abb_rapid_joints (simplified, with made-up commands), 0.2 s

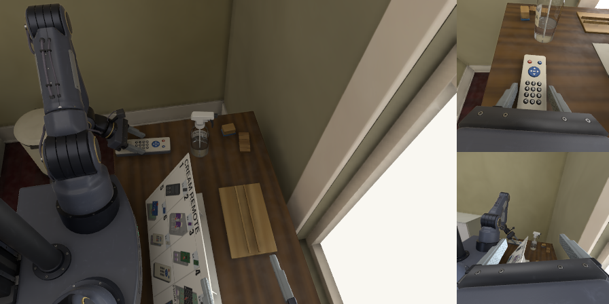R joints 61 14 44 99 50 96 53, 377 -191 487, -5 99 -10, 97 7 22, 110. L joints 95 43 1 127 92 45 -15, 202 433 36, 71 -6 -70, -8 -100 0, 63. Torso joints 575. Base. Camera 284 -318 1069, 18 53 -83, 97 -22 7
T_ROB_R: MoveAbsJ [60.5,14.2,44.0,99.1,49.8,96.1,53.4], v10, fine, tool0;
T_ROB_R: g_MoveTo 110.0;
T_ROB_L: MoveAbsJ [94.7,43.0,1.3,127.5,91.9,45.3,-15.0], v10, fine, tool0;
T_ROB_L: g_MoveTo 62.8;
Set_torso [575.2];
Set_base [0.0,0.0,0.0];

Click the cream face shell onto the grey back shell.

T_ROB_L: MoveAbsJ [94.6,41.4,1.2,128.3,91.1,45.4,-13.9], v40, fine, tool0;
Set_base [-0.1,0.1,0.0];
